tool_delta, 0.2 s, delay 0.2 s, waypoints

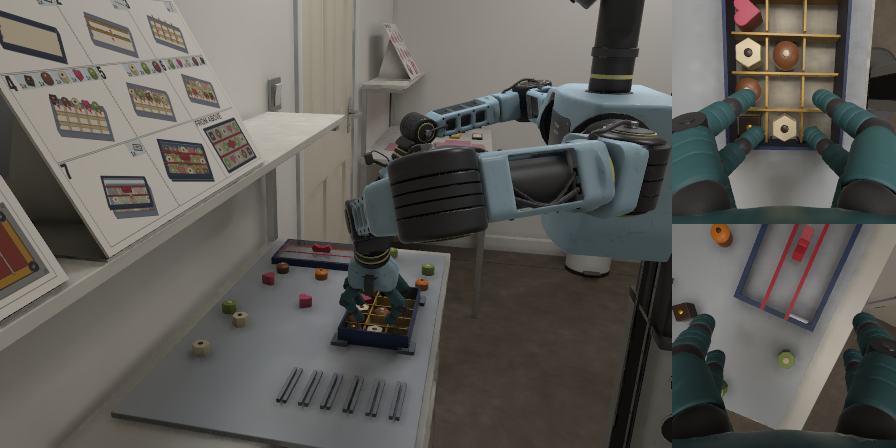R 100 419 1327, -41 91 -9, -20 0 98, 112, tips 19 -66 131, 19 66 131, -19 66 131, -19 -66 131. L 74 478 944, 10 91 40, 97 0 -23, 47, tips 19 31 131, 19 -31 131, -19 -27 129, -19 27 129. Base. Camera 1364, 0 32 95, 100 -1 0

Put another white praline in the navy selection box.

R500500500500500500500t500500500i500500500m500500500r500500500 L485440474509509483501t500500500i500499500m500495501r500505502 B500500500
